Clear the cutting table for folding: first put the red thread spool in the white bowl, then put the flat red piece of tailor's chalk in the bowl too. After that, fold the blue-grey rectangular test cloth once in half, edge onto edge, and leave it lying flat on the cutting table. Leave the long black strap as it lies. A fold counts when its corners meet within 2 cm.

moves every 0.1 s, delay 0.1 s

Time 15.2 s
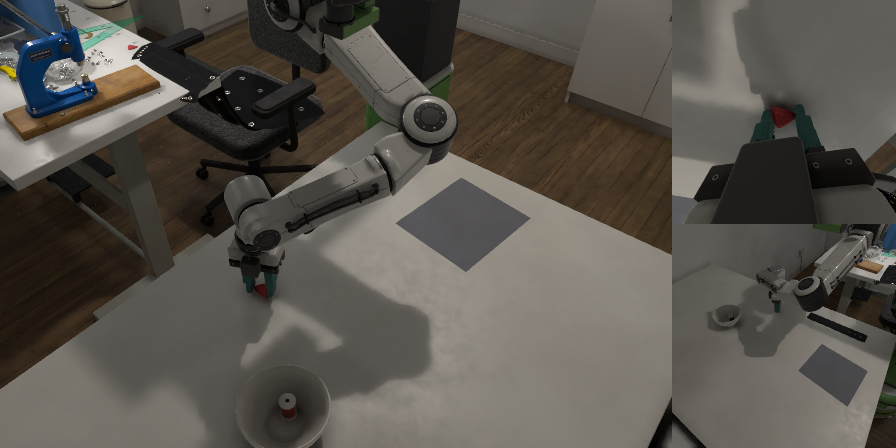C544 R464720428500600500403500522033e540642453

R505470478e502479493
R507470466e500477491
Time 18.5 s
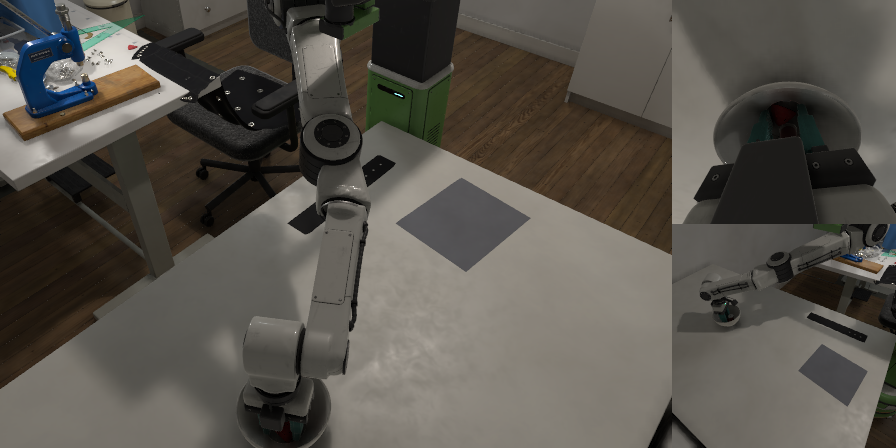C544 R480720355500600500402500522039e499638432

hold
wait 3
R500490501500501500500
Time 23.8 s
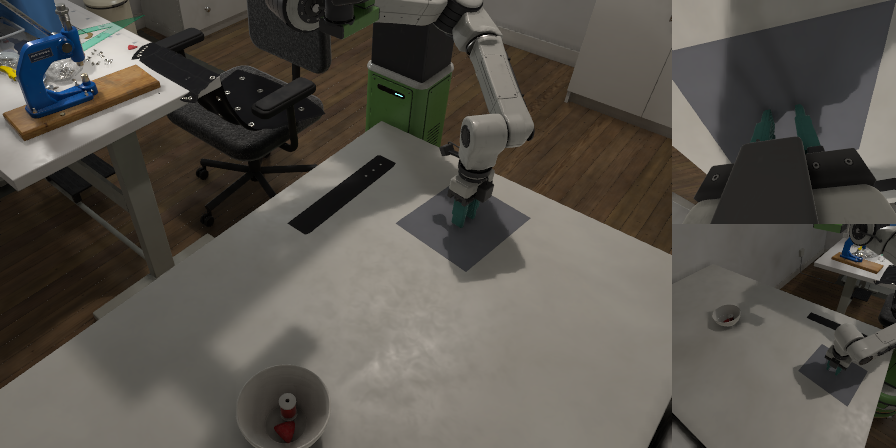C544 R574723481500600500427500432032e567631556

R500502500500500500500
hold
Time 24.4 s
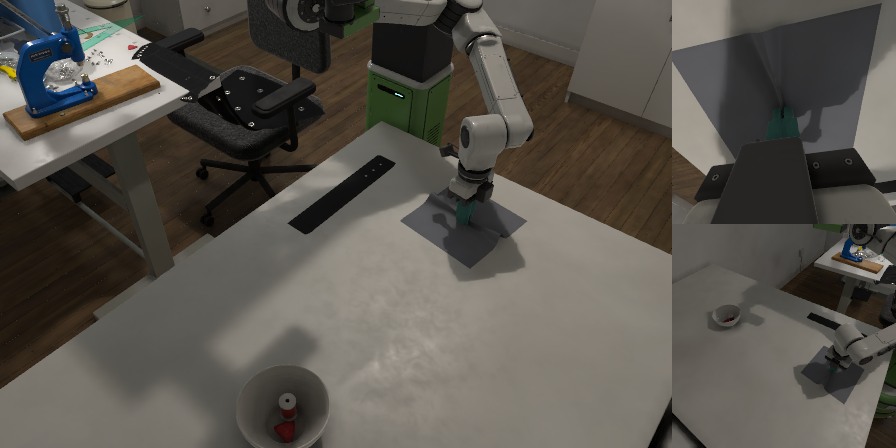C544 R574723480500600500427500432003e567631556

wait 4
R499501500
R499496500
R498489500
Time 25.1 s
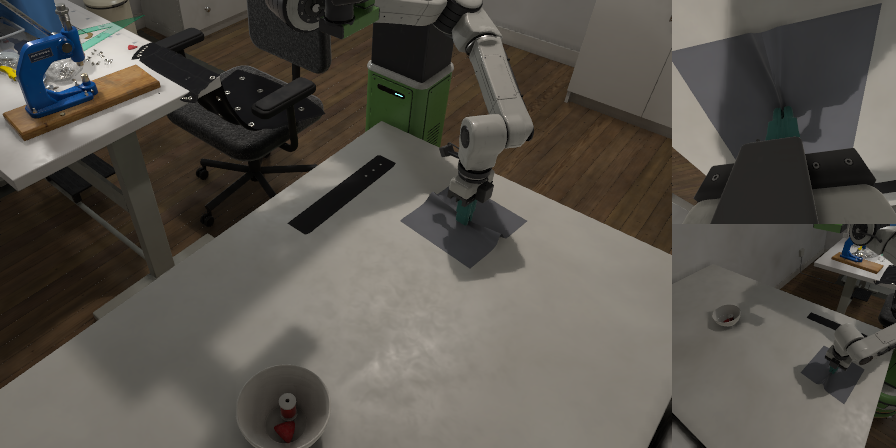C544 R574723480500600500427500432002e567631556

R497477498
R496467496e504479501
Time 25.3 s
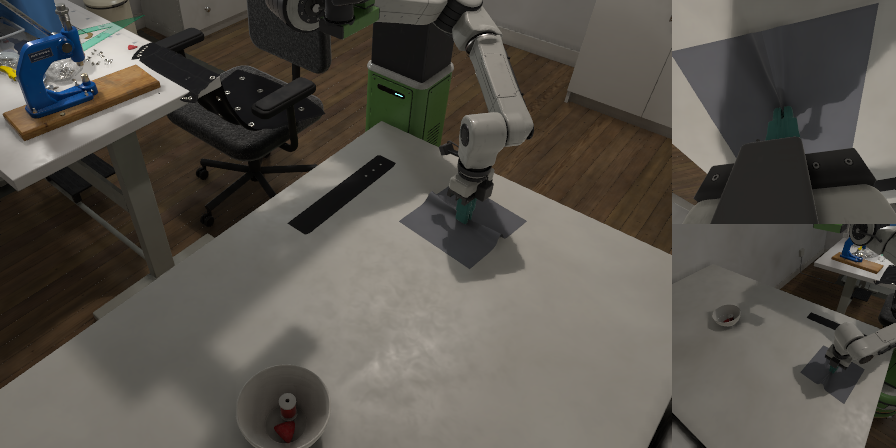C544 R573721480500600500427500432002e567630556

R493460494e505474499
R492456493e504474498
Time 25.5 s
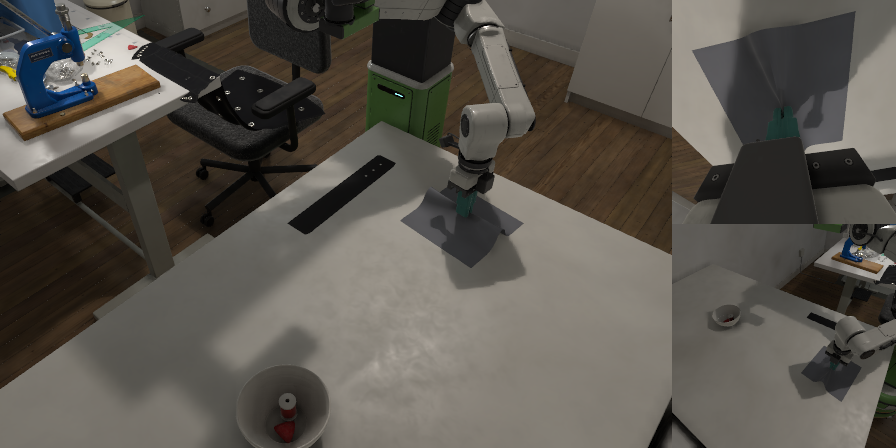C544 R572714480500600500427500432002e568626557

R492457493e504473497
R492461493e503477498
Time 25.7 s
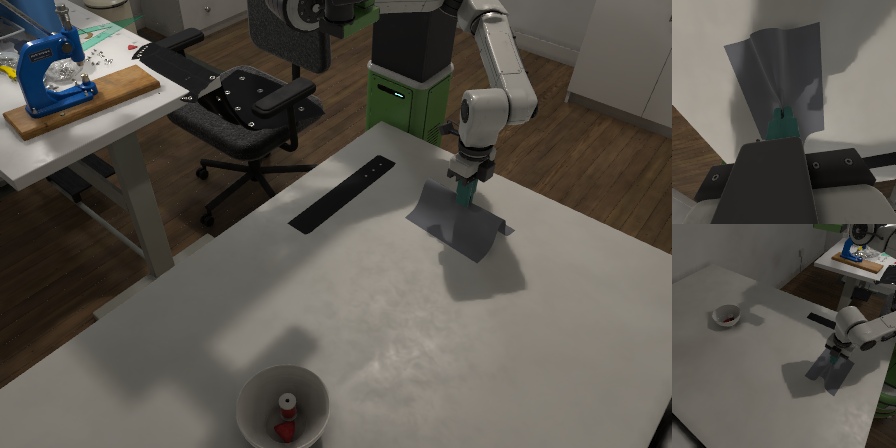C544 R571705478501600500427500432002e569620557

R493469495e502482499
R496477496
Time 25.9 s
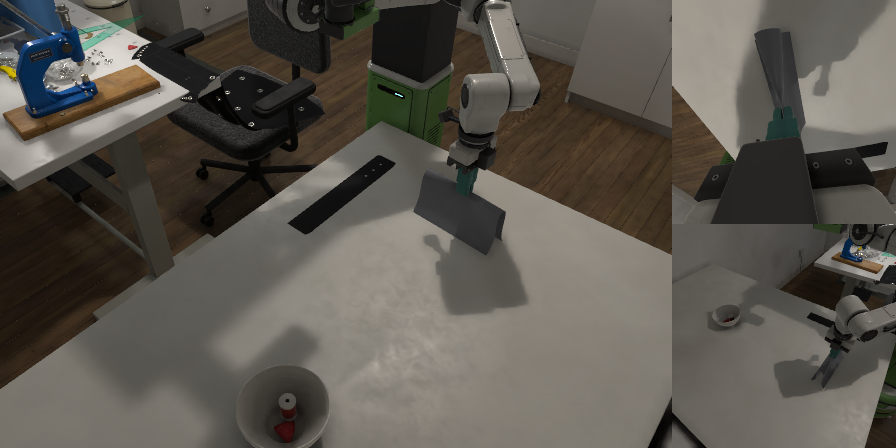C544 R569696477501600500427500432002e569615556

R498488498
hold
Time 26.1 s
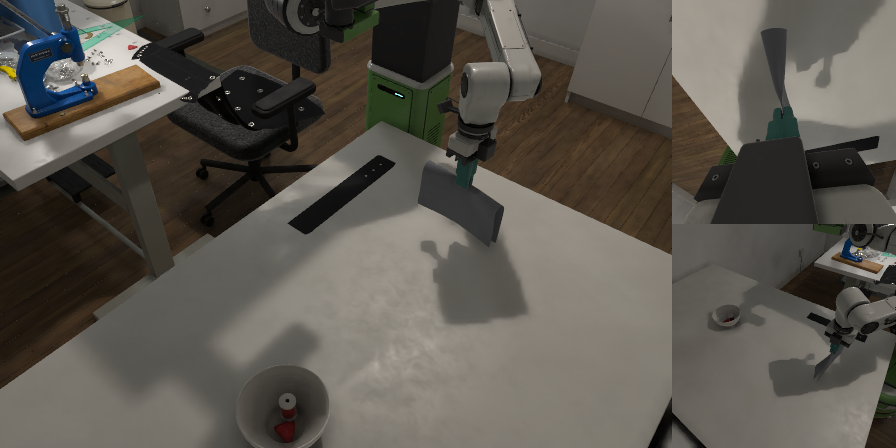C544 R568691476500600500427500432002e569612556

R500500500
hold
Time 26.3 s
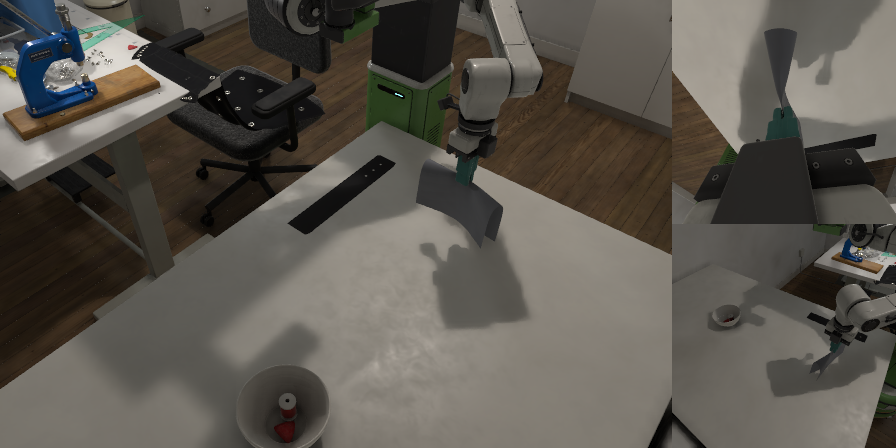C544 R568690476500600500427500432002e569611556

hold
R504502504
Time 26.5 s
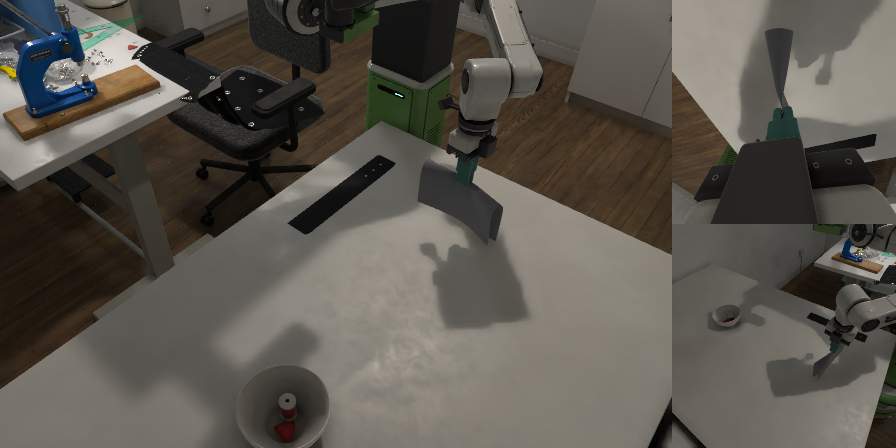C544 R568690476500600500427500432002e570611556

R510505508
R514510513
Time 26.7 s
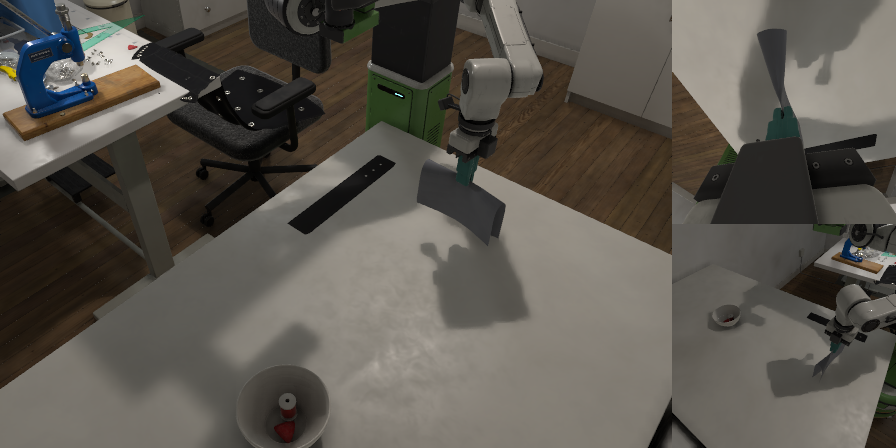C544 R569690476500600500427500432002e569611556

R516516516
R519521518
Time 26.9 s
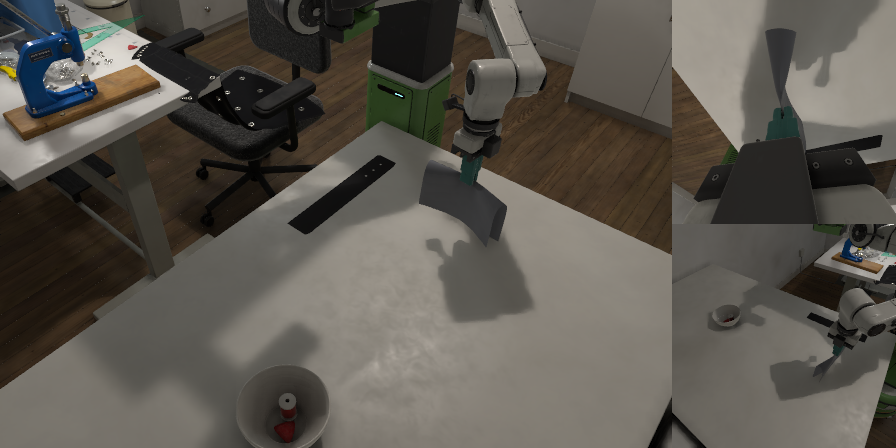C544 R572692479500600500427500432002e568613559

R521525519e495507509
R522528520e497500505
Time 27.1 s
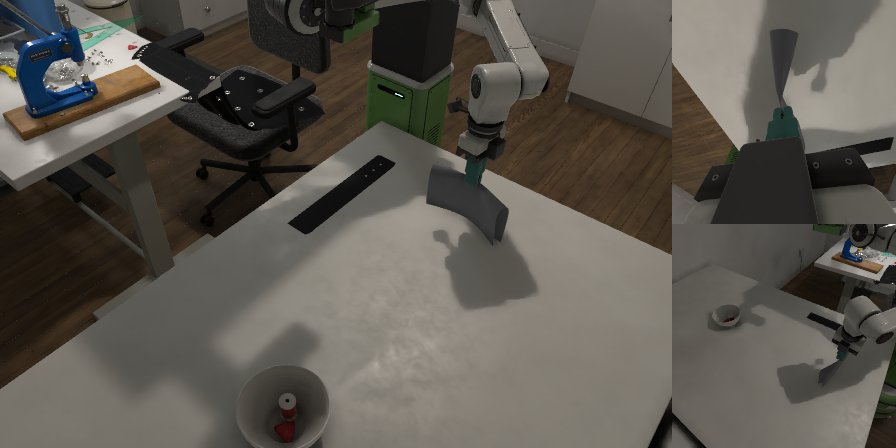C544 R575697483500600500427500432002e567615562

R522530521e500490500
R523531521e502488497
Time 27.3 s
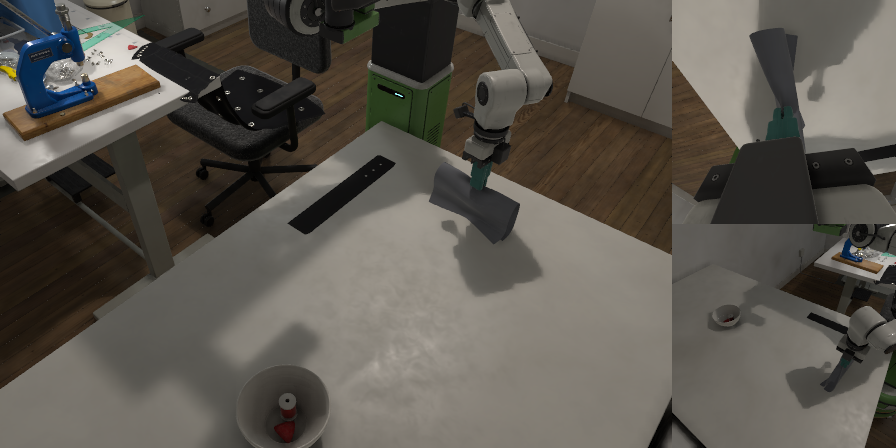C544 R580703487500600500427500432002e566615563

R523531521e501498498
R521528520e501501498
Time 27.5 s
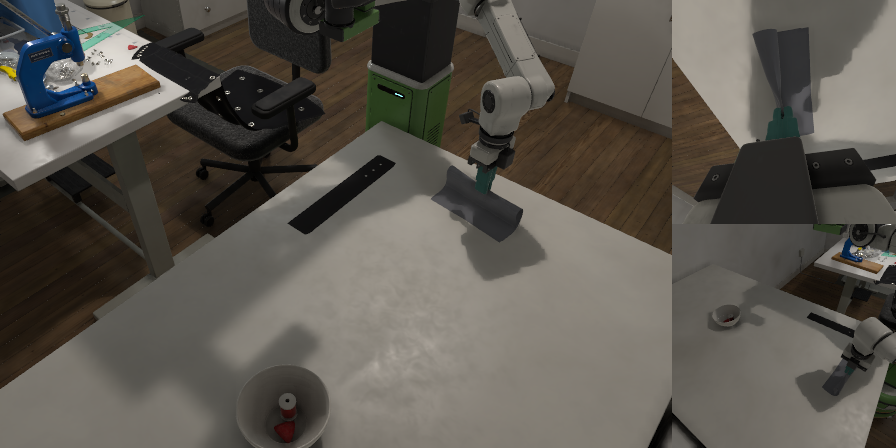C544 R585710491500600500427500432002e567613562

R519523518e501502498
R516517514
